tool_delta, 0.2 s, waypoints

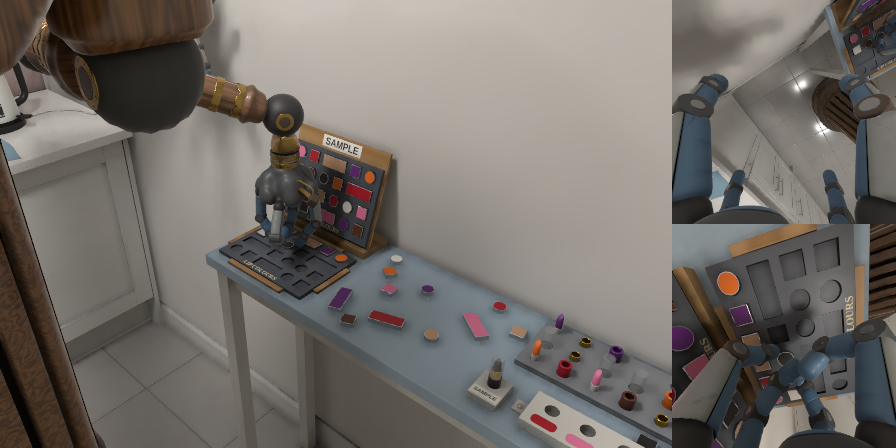R -101 678 1067, 0 100 0, -98 0 21, 25, tips 0 -22 179, 34 0 132, 0 22 179, 17 0 149. L -385 381 1322, 0 100 0, 89 0 -46, 195, tips 0 110 179, 110 0 179, 0 -110 179, -110 0 179. Base. Camera 709, 0 52 86, 100 0 0

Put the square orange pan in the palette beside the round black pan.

R502491488499500502500t500500500i500500500m500501500r500500500 L500500500500500500500 B500500500
